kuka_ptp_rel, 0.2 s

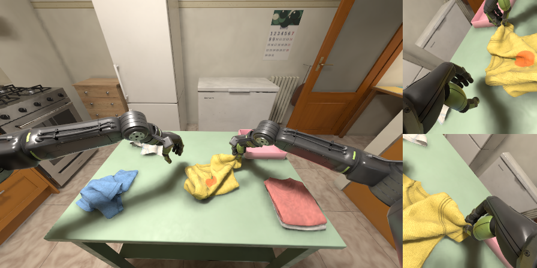R joints 83 44 -84 101 61 -63 42, 555 -145 867, 1 0 -100, 94 33 1, 0, tips 15 36 124, 21 50 126, 6 49 125, -13 47 122, -28 49 109. L joints 99 48 -95 112 75 -58 38, 494 122 916, 0 0 -100, -85 53 0, 36, tips 15 -21 124, 21 -73 125, 4 -72 125, -13 -73 122, -28 -75 109. Torso joints 321. Base. Camera 110 3 1306, 81 2 -58, 2 -100 0

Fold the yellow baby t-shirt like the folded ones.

L: PTP_REL {A1 -1.42, A2 -4.69, A3 -0.81, A4 -1.63, A5 -5.20, A6 -1.60, A7 7.94}
L: GRIP(36.5)
